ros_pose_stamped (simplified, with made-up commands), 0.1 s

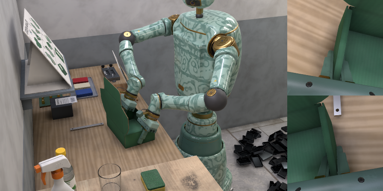R 516 7 24, 49 4 -87, 7 -100 -1, 9. L 498 231 25, 50 3 -86, 7 -100 0, 9. Base. Camera 964 1419 917, -34 -82 -46, -92 39 -2
right_pose: {position: {x: 0.5157, y: 0.0066, z: 0.0239}, orientation: {x: -0.967, y: -0.033, z: -0.253, w: 0.012}}
right_gripper: {position: 0.0091}
left_pose: {position: {x: 0.4976, y: 0.2313, z: 0.0247}, orientation: {x: -0.965, y: -0.033, z: -0.260, w: 0.009}}
left_gripper: {position: 0.0092}
base: {forward: 0.0000, left: 0.0000, turn_left: 0.000}

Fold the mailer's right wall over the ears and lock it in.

right_pose: {position: {x: 0.5160, y: 0.0067, z: 0.0236}, orientation: {x: -0.966, y: -0.033, z: -0.254, w: 0.013}}
right_gripper: {position: 0.0068}
left_pose: {position: {x: 0.4972, y: 0.2318, z: 0.0251}, orientation: {x: -0.965, y: -0.033, z: -0.260, w: 0.009}}
left_gripper: {position: 0.0242}
base: {forward: 0.0000, left: 0.0001, turn_left: 0.000}
